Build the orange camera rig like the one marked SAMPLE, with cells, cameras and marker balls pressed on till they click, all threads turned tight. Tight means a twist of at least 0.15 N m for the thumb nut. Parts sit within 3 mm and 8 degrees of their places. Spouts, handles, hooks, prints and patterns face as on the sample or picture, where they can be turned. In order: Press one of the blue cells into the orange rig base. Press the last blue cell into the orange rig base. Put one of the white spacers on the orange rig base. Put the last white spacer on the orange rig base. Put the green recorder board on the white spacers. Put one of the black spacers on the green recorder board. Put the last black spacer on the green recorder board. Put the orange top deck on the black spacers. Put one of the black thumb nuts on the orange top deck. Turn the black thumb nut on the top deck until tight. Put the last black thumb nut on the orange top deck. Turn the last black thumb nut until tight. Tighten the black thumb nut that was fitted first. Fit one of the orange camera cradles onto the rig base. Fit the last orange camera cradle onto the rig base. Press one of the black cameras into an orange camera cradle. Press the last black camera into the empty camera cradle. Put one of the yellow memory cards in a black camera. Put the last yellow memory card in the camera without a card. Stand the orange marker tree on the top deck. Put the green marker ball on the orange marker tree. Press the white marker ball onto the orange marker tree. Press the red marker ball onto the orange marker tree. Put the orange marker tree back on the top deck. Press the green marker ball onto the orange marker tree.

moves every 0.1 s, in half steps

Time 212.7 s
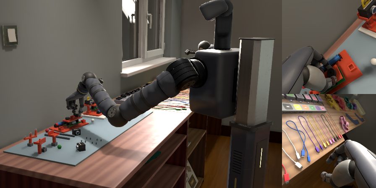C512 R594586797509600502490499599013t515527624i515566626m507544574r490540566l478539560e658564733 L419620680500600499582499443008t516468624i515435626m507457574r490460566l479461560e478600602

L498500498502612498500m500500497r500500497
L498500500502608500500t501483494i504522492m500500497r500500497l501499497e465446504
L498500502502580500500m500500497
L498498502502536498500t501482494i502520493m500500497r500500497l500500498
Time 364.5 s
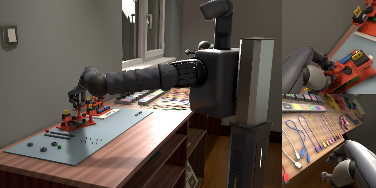C512 R594586798509600502490499600013t515527624i515566626m507544574r490540566l478539560e658564733 L422612677497600501575503434004t515463624i524444625m506445625r490457556l478458551e460563582

L500518498
L500520498
L500520498
L498500500
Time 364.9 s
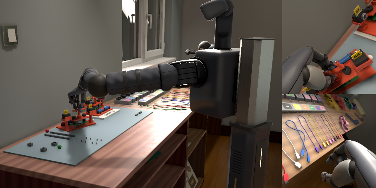C512 R594586797509600502490499600013t515527624i515566626m507544574r490540566l478539560e658564733 L422613677497600501575503434004t515463624i524444625m506445625r490457556l478458551e460564582

hold
hold
L502500498
hold
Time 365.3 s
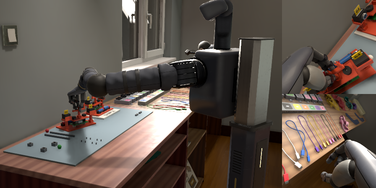C512 R594586798509600502490499600013t515527624i515566626m507544574r490540566l478539560e658564733 L422612677497600501575502434004t515463624i524444625m506445626r490457556l478458551e460564582

hold
L502508500
L502514498
L502520498
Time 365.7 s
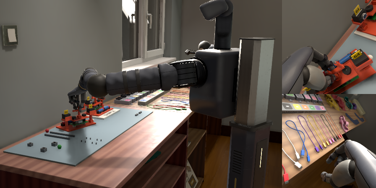C512 R594586798509600502490499600013t515527624i515566626m507544574r490540566l478539560e658564733 L422613677497600501575503434004t515463624i524444625m506445625r490457556l478458551e460564582

L500526498
L500530498
L500530498
L500528498
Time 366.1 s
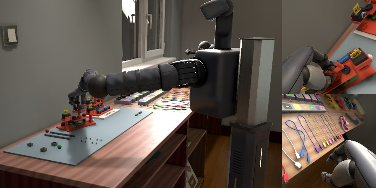C512 R594586797508600502490499600013t515527624i515566626m507544574r490540566l478539560e658564733 L422614677496600502575504434003t515463624i524445625m506445625r490457556l478458551e461565581

hold
L500528498t503477490m499512494
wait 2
L500520498
L500514498
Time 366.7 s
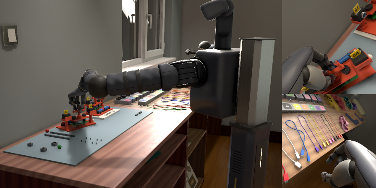C512 R594586797509600502490499600013t515527624i515566626m507544574r490540566l478539560e659564733 L422614677496600501575504434003t515463623i524445625m506445625r490457556l478458551e461565582

L500508498
L500502498
L499502496
L497502494
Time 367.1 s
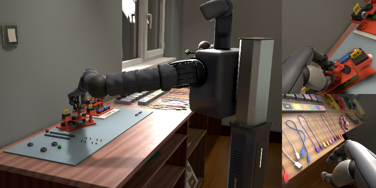C512 R594586798509600502490499600013t515527624i515566626m507544574r490540566l478539560e659564733 L422614677497600501575503434004t515463623i524444625m506445625r490457556l478458551e461565581

L493502489
L488502484
L484504480
L483504478
